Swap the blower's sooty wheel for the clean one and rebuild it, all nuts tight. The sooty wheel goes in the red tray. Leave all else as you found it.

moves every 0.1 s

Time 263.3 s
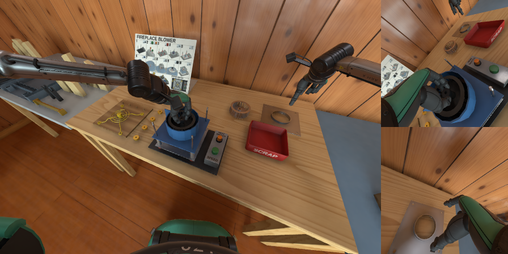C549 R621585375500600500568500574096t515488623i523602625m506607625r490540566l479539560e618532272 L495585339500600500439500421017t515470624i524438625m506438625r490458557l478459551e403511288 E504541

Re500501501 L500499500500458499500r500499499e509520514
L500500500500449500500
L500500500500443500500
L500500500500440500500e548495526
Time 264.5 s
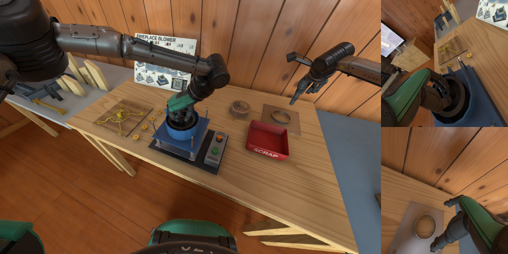C549 R621584374500600500568500574096t515488623i523602625m506607625r490540566l479539560e618532272 L494584339500600501598500479017t514470624i524439625m506438625r490457556l478458551e445509305 E504541

hold
Lt502489497i499506498m500505498
Lt500498500i500501500m500501500
L500500500500501500500t500501500i500499500m500499500
L500500500500504500500t500501500i500499500m500499500
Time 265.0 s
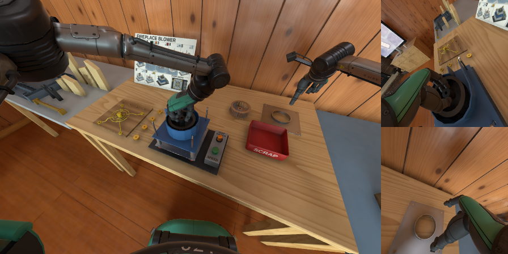C549 R621584375500600500568500574096t515488623i523602625m506607625r490540566l479539560e619532272 L495584339500600500598500478020t514472624i524437626m506437625r490457556l478458551e445509305 E504541

L500500500500510500500t500502500i499498500m500498500
L500500500500518500500t500502500i500498500m500497500
L500500500500535500500t500506500i500493500m500492500r500501502l500501502e482488494
L499500500500550501500r500501504l500501503
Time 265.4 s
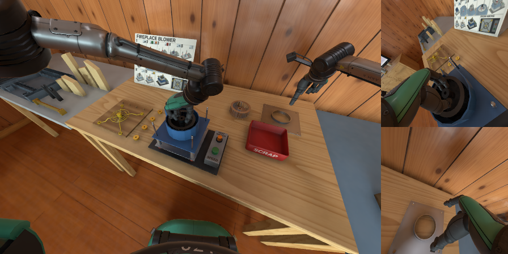C549 R621584375500600500568500574096t515488623i523602625m506607625r490540566l479539560e618533272 L495585339500600500581500442029t514476624i524432626m506431626r490458557l478458552e440507303 E504541

L499499499501558501500t501503500m500496500r500503505l501502505e459488487
L500499499500560500500r500501506l500501503
L500499499500560500500l501502504e448498480
L499499500501559500500r500499503
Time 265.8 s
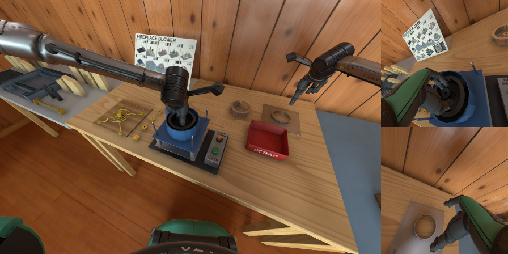C549 R621584374500600500568500574096t515488623i523602625m506607625r490540566l479539560e619532272 L495584339500600500506500400033t515478624i524429626m506429626r490460564l478461557e422503297 E504541

L499499500501557500500r500500502l501501503e455509478
L499499500500555500500r500500502e464505479
L499499500500548500500e477501484
L499499501500540500500
